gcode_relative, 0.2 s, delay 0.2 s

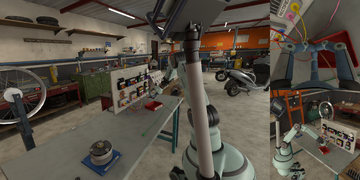R 495 -302 903, 61 24 -75, -66 -38 -65, 1, tips 0 -7 131, 9 2 133, -8 3 133. Base. Camera -164 689 1333, 63 -72 -28, -76 -65 -5

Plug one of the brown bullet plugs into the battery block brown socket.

G91 G1 X32.3 Y-29.1 Z-7.2 A2.1 B-0.9 C-5.8 S0.0
